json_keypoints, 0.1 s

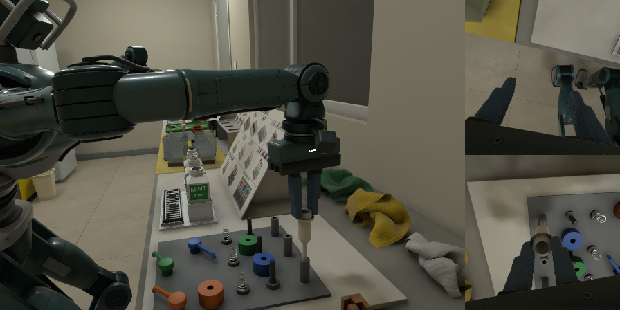R 523 -477 158, 0 -2 -100, -100 0 0, 22. L 344 286 252, 1 0 -100, -18 -98 0, 65. Base. Camera 241 -903 392, 33 91 -26, 93 -36 -5
{"right": {"points": [523.6, -474.5, 278.4, 544.3, -476.9, 158.4, 502.3, -477.0, 158.5]}, "left": {"points": [343.1, 286.7, 372.1, 336.3, 244.5, 252.2, 351.3, 328.2, 252.0]}, "base": [0.0, 0.0, 0.000]}

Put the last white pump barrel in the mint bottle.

{"right": {"points": [523.6, -474.5, 279.5, 542.7, -476.8, 159.5, 504.1, -477.0, 159.6]}}
